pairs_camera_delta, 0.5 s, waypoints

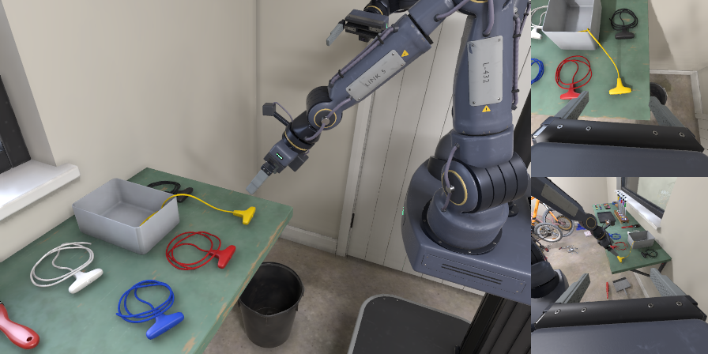R 229 -361 979, -59 74 -32, -77 -41 48, 110. L -3 1 837, -53 61 59, 44 -39 81, 110. Camera 1402, 1 -86 -51

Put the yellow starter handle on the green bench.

done
